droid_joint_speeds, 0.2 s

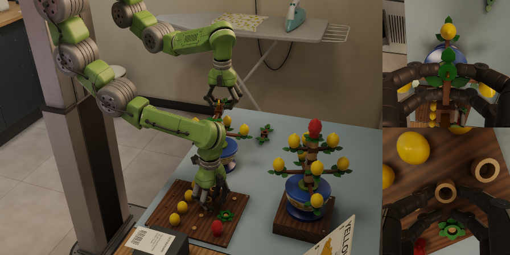R joints 4 4 32 49 148 103 85, 521 -229 26, 0 0 -100, 51 86 0, 23, tips 19 -20 146, 18 19 146, -18 13 144, -18 -13 144. L joints -21 -17 73 54 127 140 -27, 464 49 209, 0 -1 -100, 99 10 0, 14, tips 19 16 129, 18 -14 129, -18 -10 129, -18 11 129. Torso joints 836. Base. Camera 887 -1132 899, -36 77 -52, 92 39 -5

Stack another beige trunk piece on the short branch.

[0.00, -0.01, 0.01, 0.01, 0.00, 0.00, 0.00, 0.94, 0.000, 0.006, 0.001, 0.000, -0.005, 0.000, 0.000, -0.005, 0.000, 0.000, 0.005, 0.000, 0.02, 0.08, -0.52, 0.20, 0.39, -0.49, 0.34, 1.00, 0.000, 0.000, 0.000, 0.000, 0.000, 0.000, 0.000, 0.000, 0.000, 0.000, 0.000, 0.000, 0.001, 0.000, 0.000, 0.00]
